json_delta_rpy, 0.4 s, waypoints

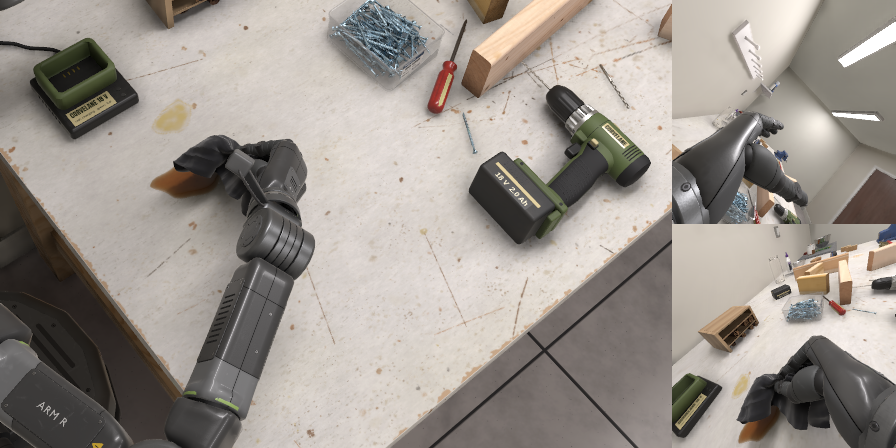R 484 -250 92, -4 80 -60, 100 4 -2, 0, tips 12 36 125, 17 49 125, 8 50 128, -10 43 56, -22 42 51. L 534 -74 356, 52 -85 11, -79 -52 -33, 96, tips 15 12 123, 21 -106 124, 4 -106 125, -13 -107 122, -28 -104 102. Camera 59 -741 1156, 37 27 -89, 72 -69 9

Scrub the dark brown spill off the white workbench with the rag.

{"right": {"position": {"x": -0.9, "y": 2.0, "z": -0.9}, "rotation": {"roll": 0.2, "pitch": 0.2, "yaw": 0.5}, "thumb": {"thumb_x": 5.5, "thumb_y": 30.9, "thumb_z": -12.9}, "index": {"index_x": 2.2, "index_y": -13.4, "index_z": -5.4}, "middle": {"middle_x": -3.6, "middle_y": -16.3, "middle_z": -9.6}, "ring": {"ring_x": 0.2, "ring_y": -0.3, "ring_z": 0.1}, "little": {"little_x": 0.7, "little_y": -0.8, "little_z": 0.6}}, "left": {"position": {"x": -0.7, "y": -0.6, "z": 0.2}, "rotation": {"roll": 0.0, "pitch": -0.1, "yaw": 0.0}}}
